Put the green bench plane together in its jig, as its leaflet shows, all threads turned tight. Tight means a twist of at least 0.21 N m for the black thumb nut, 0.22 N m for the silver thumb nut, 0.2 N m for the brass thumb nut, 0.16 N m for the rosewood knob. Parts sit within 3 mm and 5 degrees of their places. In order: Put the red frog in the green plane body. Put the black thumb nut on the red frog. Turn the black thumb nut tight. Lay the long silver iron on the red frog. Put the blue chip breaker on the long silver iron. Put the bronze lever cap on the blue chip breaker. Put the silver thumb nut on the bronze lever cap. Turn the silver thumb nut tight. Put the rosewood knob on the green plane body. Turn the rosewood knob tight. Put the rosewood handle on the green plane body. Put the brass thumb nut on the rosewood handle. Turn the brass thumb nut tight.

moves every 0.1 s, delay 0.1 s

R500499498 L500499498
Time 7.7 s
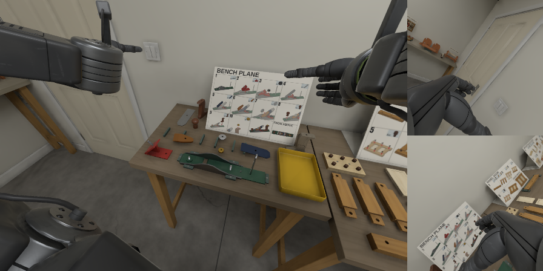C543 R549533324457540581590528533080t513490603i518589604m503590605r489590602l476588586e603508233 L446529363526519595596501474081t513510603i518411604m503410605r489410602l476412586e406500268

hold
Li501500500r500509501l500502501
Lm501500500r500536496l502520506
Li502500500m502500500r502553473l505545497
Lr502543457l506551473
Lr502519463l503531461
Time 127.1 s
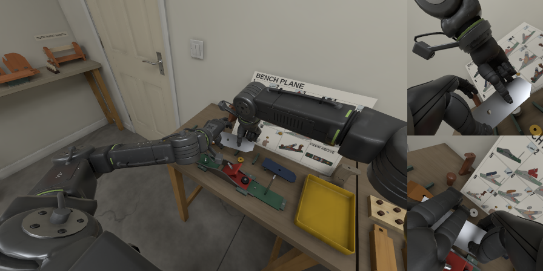C543 R531603348478594475559533574000t513535601i519549604m505545605r492536545l481535543e573545280 L519598353539582543462556427060t513497605i520424606m505424605r492466556l482467551e419590314

L515511498497496503500
L511512501
L507510502
L504506501
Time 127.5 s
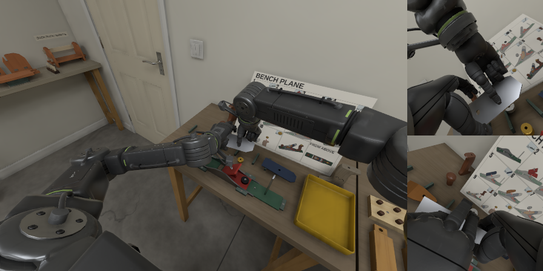C543 R531603348478594475559533574000t513535601i519549604m505545605r492536545l481535543e573545280 L523602353535584542464553424060t513497605i520424606m505424605r492466556l482467551e424594316

Rt503509497 L502503500
hold
hold
hold
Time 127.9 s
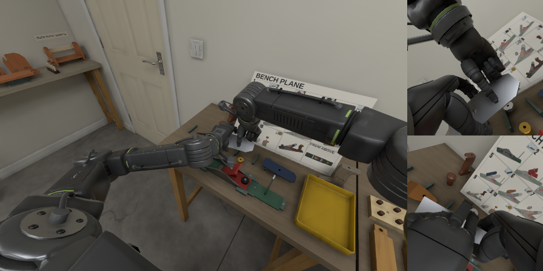C543 R531603348478594475559533574000t514535601i519549604m505545605r492536545l481535543e573545280 L523603354536584542464553424060t513497605i520424606m505424605r492466556l482467551e425594315

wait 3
Ri500498500 L500498499
hold
hold
Ri500496498
hold
hold
Ri499498500 Lt500495500i500504500m500505500
hold
Lt500495500i500504500m500505500
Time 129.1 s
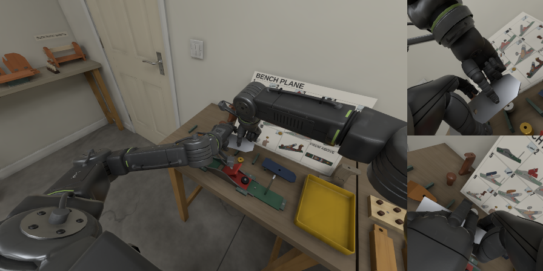C543 R531603348478594475559533574000t514535601i519550604m505545605r492536545l481535543e573545280 L523603354536584542464553424055t513494605i520426606m505427605r492466556l482467551e425594316

Lt500496500i500504500m500505500
Ri500495499 Lt500496500i500504500m500505500
Lt500501500i500504500m500505500
Li500504500m500499500
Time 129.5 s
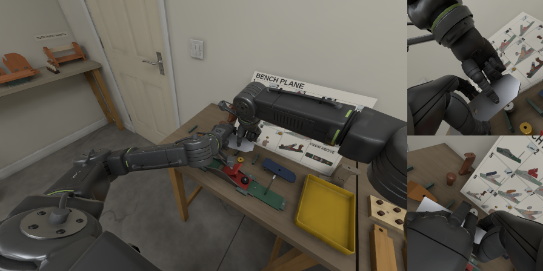C543 R531603348478594475559533574000t514535601i520550604m505545605r492536545l481535543e573545280 L523603354536584542464553424048t513492605i520431606m505432605r492466556l482467551e425594316

Lt499500500i500500499m500501500
Lt500489499i500503499m500504499r500500499l500500499
Lt501480498i500507499m500509498r500500497l500500498
Lt502475496i499511499m500511497l501500498
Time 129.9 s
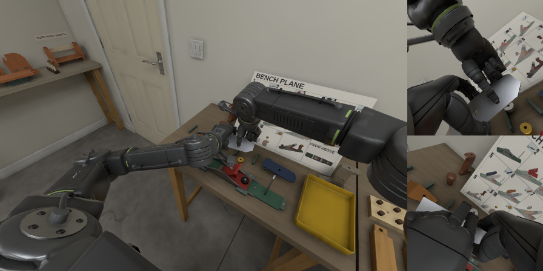C543 R531603348478594475559533574000t514535601i520550604m505545605r492536545l481535543e573545280 L523603354536584542464553424046t513490604i520432605m505432605r492466555l482467550e425594316

Lm500512497r500500497l501500498
Rt503507497i499497499 Lt501479495i499513498m500513497l501500498
Lr500500498l500500498
Lt502478495r500500498l500500498
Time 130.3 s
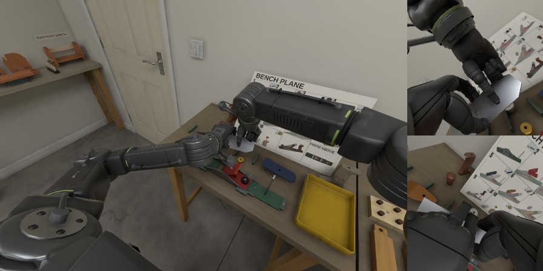C543 R531603348478594475559533574000t515536601i520552605m504545605r492536545l481535543e573545280 L523602354535584542464553424036t512485604i520438605m506436605r492466552l483467547e425594316

Ri499493498 Lt502479495r500500498l500500498
Rm499482486
Lr500500498l500499498
Ll500500499
Rt501507498 Lt501487498i500504500m499506499r499500500l501500500
Rr499501502 Lt501501500i500494501m500496500r500500502l500500503
Lt500511500i500487501m500489500r500500504l500501503
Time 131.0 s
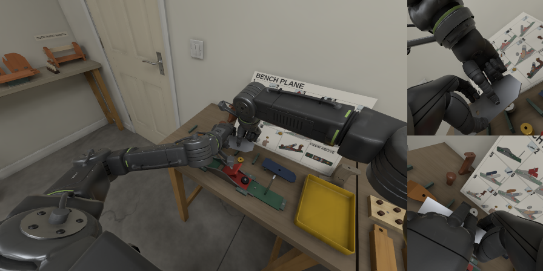C543 R531603348478594475559533573000t515536601i520552605m505545605r492536545l481535543e573545280 L523602354536584542464554424036t512485604i519437605m505435605r492467550l482467545e425594316

Rt501507497 Lt500513500i500486500m500488500l500500505
Li501487500m500492500r500500503
Ri499496499 Lt500506500i500496500l500500502
Lt500501500i501500500r500500502
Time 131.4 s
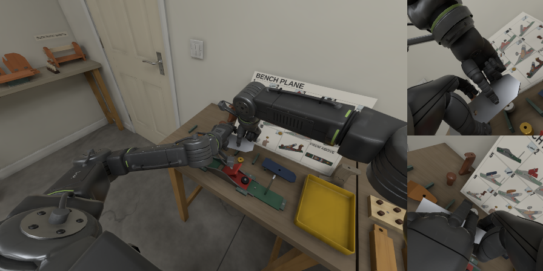C543 R531603348478594475559533574000t514535601i519549604m505545605r491536545l481535543e573545280 L523603354536584542464553424061t512497605i520423605m506424605r492467554l482467550e425594316

Li500502500
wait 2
L500501498501499499500
L500502498501498497500e500502498
L500502498501498497500
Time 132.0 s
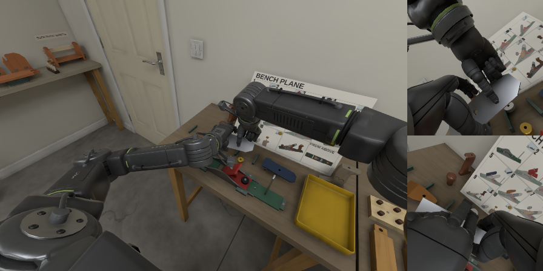C543 R531603348478594475559533574000t514535601i519550604m505545605r491536545l481535543e573545280 L523603354536583542465554424061t512497605i520424605m506424605r492467555l482467550e424595315

L500501498
hold
hold
hold
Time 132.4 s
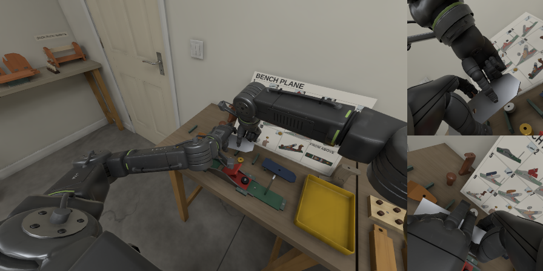C543 R531603348478594475559533574000t514535601i519550604m505545605r491536545l481535543e573545280 L523604354537582543467555423059t512497605i520425605m506425605r492467555l482467550e424595315

Lt500497500i500502500m500503500
Lt500495500i500504500m500505500
Li500504500m500505500
Lt500496500i500504500m500505500
Lt500496500i500505500m500505500
Lt500496500m500505500
Lt500501500i500505500m499500500
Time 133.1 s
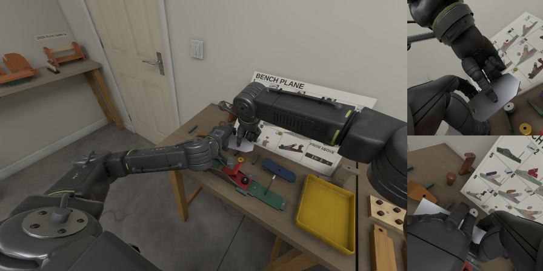C543 R531603348478594475559533574000t514535601i519550604m505545605r491536545l481535543e573545280 L523604354537582543467555423048t512491605i520431605m505431605r492467555l482467550e424595315

Lt500495500i500502500m500502500
Lt501486499i499505500m500506499r500499498l500500498
Lt502478497i499509499m500510498r500500497l501500498
Lt502478496i499510498m500511497
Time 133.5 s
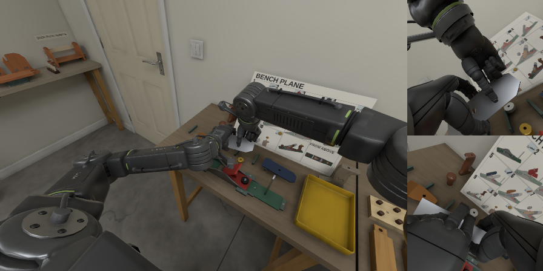C543 R531603348478594475559533574000t514535601i519549604m505545605r491536545l481535543e573545280 L523604354537582543467555423043t512488605i520432606m505434605r492466553l482467548e424595315

Rt502508497i500499500m498481486 Lt502478495i499513498m500511497r500500498l501500498
Lt501479495i499515498m500508499r500500498
Ri499495497 Lt501479495i499514498m500505500r500500498l500500498
Lr500500498l500500498
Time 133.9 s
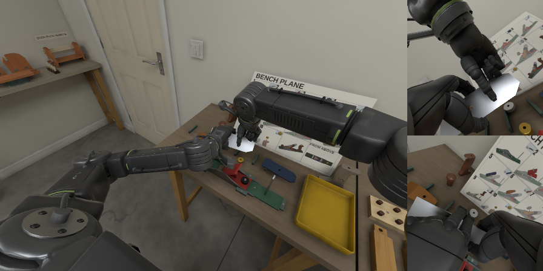C543 R531603348477594476559533574000t514534601i519546603m506545605r491536546l481535543e573545280 L523604354537582543467555423033t512484604i519436605m505442604r492466551l483467546e424595315

Lt502479495r500500498
Ri500497499
Lr500499498l500499498
Lt502484497i500509499m500502500r500499499l500499499
Lt501494499i500503500m500501500r500500501l500500501
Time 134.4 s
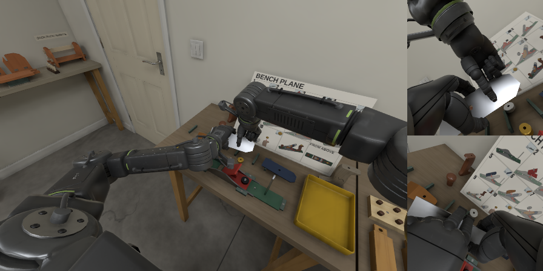C543 R531603348477594476559533574000t514534601i519546603m506545605r491536546l481535543e573545280 L523604354537582543467555423033t512485604i520436605m505441604r492466548l482466544e424595315

Lt500501500i500499500m500499500l500501501
Lt500501500
Ri500498499 Lt500501500i500499500m500498500
Li500498500m500498500
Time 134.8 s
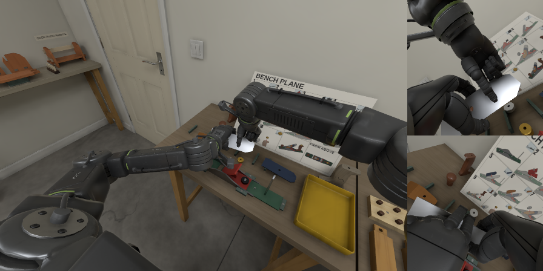C543 R531603348477594476559533574000t514534601i519546603m506545605r491536546l481535543e573545280 L523604354537582543467555423039t512488604i520434605m505440604r492466550l482467545e424595315

Lt500503500i500495500m500493500r500500501l500500501
Li500495500m500491500r500500503
Lt501502500m500491500r500500503l500500501
Li500501500m500493500r499500503l500500501
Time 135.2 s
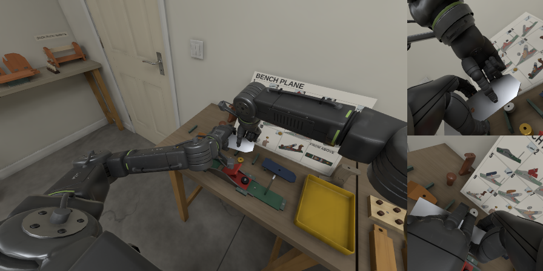C543 R531603348478594475559533574000t514534601i519547603m506545605r491536546l481535543e573545280 L523604354537582543467555423050t512491605i520429605m506430605r492466553l482467546e424595315

Lt501499500m500499500r499500503l500500501
Lt500499500m500502500r500500502l500500501
Ll501500501
Lr500500501l501500501
Ll500500501
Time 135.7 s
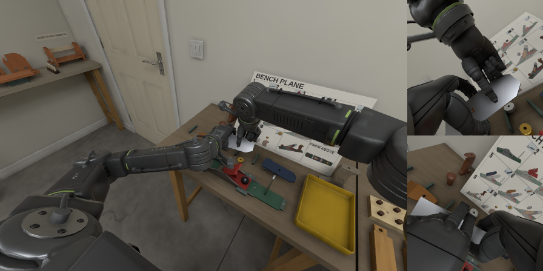C543 R531603348478594475559533574000t514534601i519547603m506545605r491536546l481535543e573545280 L523604354537582543467555423048t513491604i520430605m505430605r492467556l482467549e424595315

Ll500500502
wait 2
Ri499498500 L501499497503498502500t500496500i500502500m500501500l500500501
L502498497506497504500t501488499i500506500m500505500r500499498l500500499
Lt501480497i499510500m500509499r500500497l501500498
L502497497t502478496i499511499m500510498
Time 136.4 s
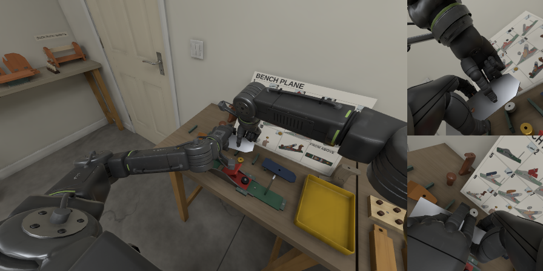C543 R531603348478594475559533574000t514534601i519548604m506545605r491536546l481535543e573545280 L523604353534582547467557425044t513488604i520432605m505432605r492466554l482467549e426596315

Lt501482497r500500498l501500498
L500497498501500500500t501488498i500508499m500503500r500500498l500500498
Lt501493499i500505500m500498501r500500498
Lt501495499i500504500m500496501r500500498l500500498
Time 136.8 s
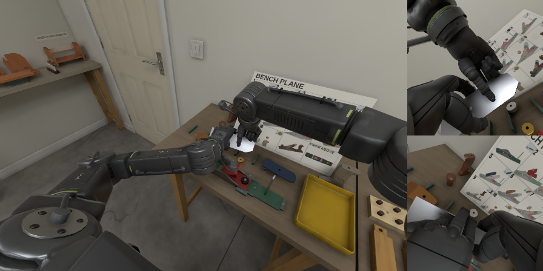C543 R531603348477594476559533574000t514534601i518546603m506545605r491536546l481535543e573545280 L524603353533581548467558426036t512485604i520434605m506439604r492466552l482467546e426596315

Lt501496500i500503500r500500498l500499499
Lt501497500i500503500r500499499
Lt501498500i500502500
Lt501498500r500499501l500500501
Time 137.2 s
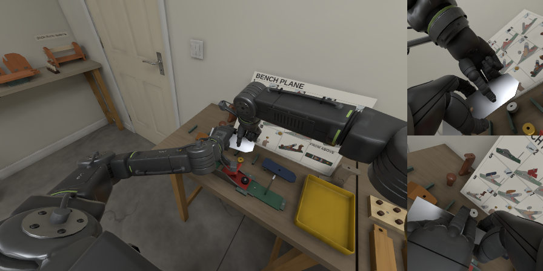C543 R531603348477594476559533574000t514534601i518546603m506545605r491536546l481535543e573545280 L523603353533581548467558426041t512487605i520433606m506435605r492466550l482466545e426596315

Lt500499500i500501500
Rt503510497i501500500m498482486 Lt500499500i500501500r500501500l500500499
Lt499500500i500499500m500499500r500501499l500500499
Lt500501500i500498500m500498500
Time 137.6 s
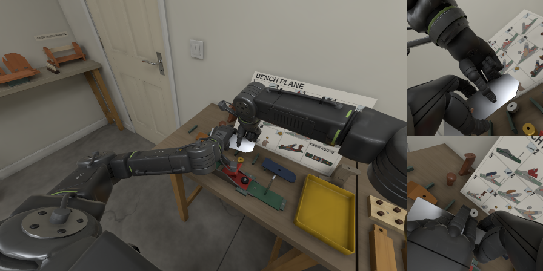C543 R531603348478594475559533574000t514534602i519547604m505545605r491536546l481535543e573545280 L523603353533581548467558426043t512489605i520433606m506435605r492466551l482466545e426596315

Lt500501500i500497500m500497500
Lt500501500i500497500m500497500
Lt500506500i500494500m500492500r500500502l500500501
Lt500507500m500492500
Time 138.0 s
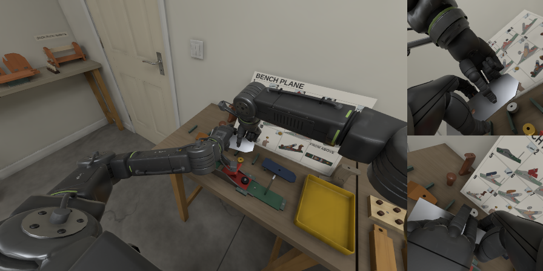C543 R531603348478594475559533574000t514535602i520548604m505545605r491536546l481535543e573545280 L523603353533581548467558426050t512492605i520429606m506430605r492467550l482467545e426596315

Rt503509496i499496499 Lt500505500i500497500m500495500l500500501
Lt500501500m500499500r500500502l500500501
Lm500501500l500500501
Lr500500502l500500501
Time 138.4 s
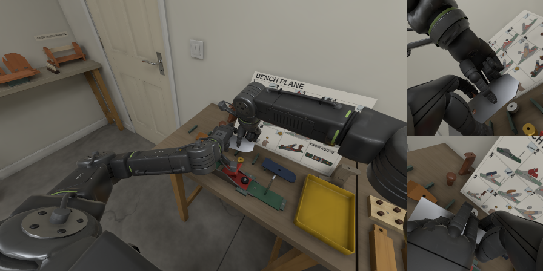C543 R531603348478594475559533574000t515535601i519549604m505545605r491536546l481535543e573545280 L523603353533581548467558426060t512497605i520425606m506424605r492467553l482467546e426596315

Lt500499500r500500502l500500501
Ll500500501
Lr500500502l501501503
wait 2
L500498498
L500497497
hold
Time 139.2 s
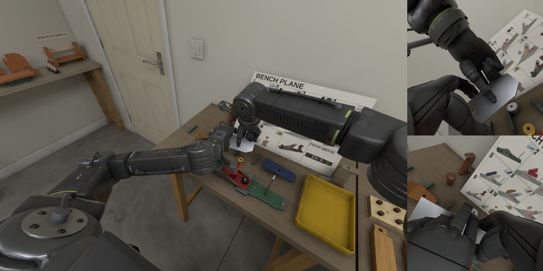C543 R531603348478594475559533574000t515535601i519549604m505545605r491536546l481535543e573545280 L523603353533581548467558426059t512496605i520425606m506425605r492467556l482468550e426596315

hold
hold
Lt500499500i500501500m500503500
Lt500497499i500503499m500505500
Lt500497500i500503500m500505500
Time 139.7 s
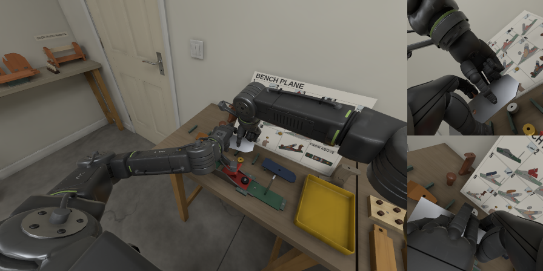C543 R531603348478594475559533574000t515535601i519549604m505545605r491536546l481535543e573545280 L523603353533581548467558426054t512494604i520427605m506429605r492467556l482468550e426596315

Lt500496500i500504500m500505500
Lt500495500i500505500m500505500
Lm500505500
Lt500501500i500505500m500499500
Rt502509496i500498499 Lt500495500i500502500m500502500
Lt501486499i499505500m500506499r500500498l500499499
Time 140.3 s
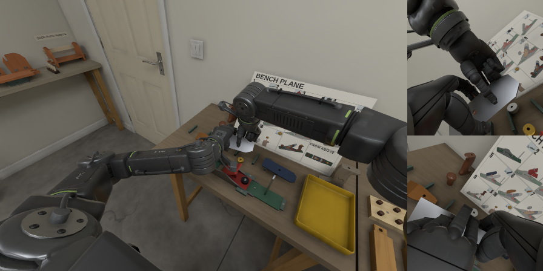C543 R531603348478594475559533574000t515534601i519549604m505545605r491536546l481535543e573545280 L523603353533581548467558426048t512492605i520432605m506431605r492467556l482468550e426596315

Lt501478497i499509499m499511498r500500497l501500498
Lt502479496i499510498m499511497l501500498
Lt502478496i499512498m499513497r500500497l501500498
Ll500500498
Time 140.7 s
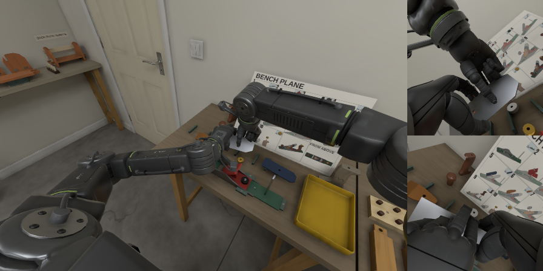C543 R531603348478594475559533574000t515535601i520549604m505545604r491536546l481535543e573545280 L523603353533581548467558426045t513489604i520432605m505432605r492467553l483467548e426596315

Lr500500498l500500498
Lt501478496m500512497r500500498l500500498
hold
Lr500500498l500499498
Rt498486501i500505500m501506500r500498503l501498502
Rt498481502r500499504
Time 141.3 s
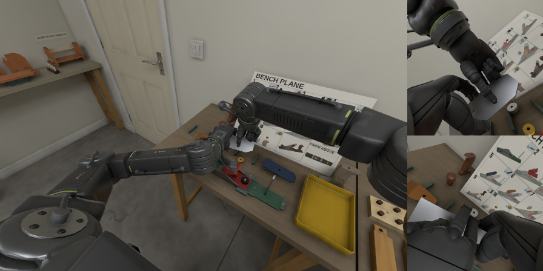C543 R531603348478594475559533574002t514533601i520550604m505546604r491535546l482535543e573545280 L523603353533581548467558426045t513490605i520432605m505433605r492467549l482466544e426596315

Rt498478503i498505500r499499505 Lr499499499l500499499
R500499498t498485501i499505499m502506499r499499505l502498501
Rt499494500i500505499m502505499r499498503
Rt499500500i502506500m501506499r500497501l501499500
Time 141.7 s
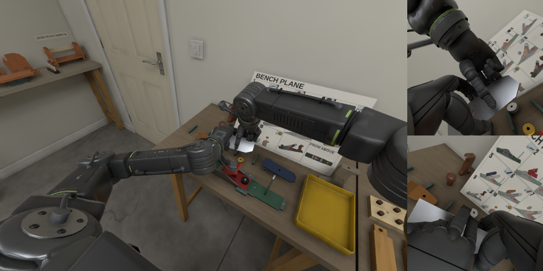C543 R531603348478594475559533574031t512512603i519557603m507554604r491533552l483532546e573545280 L523603353533581548467558426045t513490605i520433605m505433605r491466548l482465543e426596315

Rt500503499i502508500m500508500r501498498 Lt500478496r500499499
Rt500502500i501508500m500509501
Ri501508500m500509501
Ri501508500m501509501
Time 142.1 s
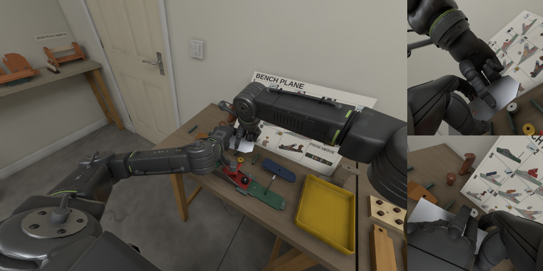C543 R531603348478594475559533574038t512514603i521566603m507564604r492531550l483532545e573545280 L523603353533581548467558426045t512490605i520433605m505433605r492465547l482465543e426596315

Rt500501500i501507499
Rm500504500
hold
Ri500501500
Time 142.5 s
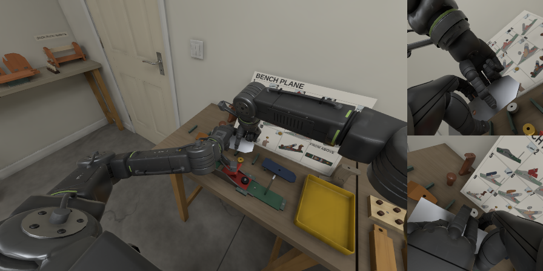C543 R531603348478594475559533574044t512515603i522573602m508571605r492531550l483532545e573545280 L523603353533581548467558426045t512490605i520433605m505433605r492465547l482465543e426596315

R501499499
R504494502
R508488504
R514479505t500498500i499500501
R519472504t499495501i498498502m498501501
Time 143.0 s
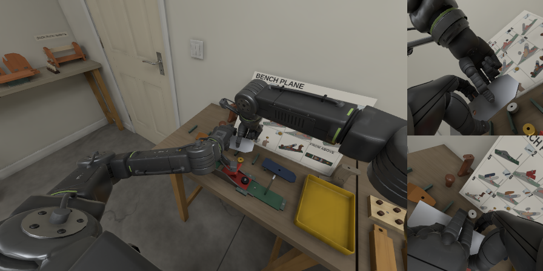C543 R533600350478594475559533574045t512515603i521574603m508571605r492531550l483532545e573544280 L523603353533581548467558426045t512490605i520433605m505433605r492465547l482465543e426596315

R523466501t499494501i497497502m497501501e506480494
R524464496t499495501i497498501m497501500e508472490
R525465488501500499500i498500501m498500500e513464484
R528467480503499498500t500498500e520459477
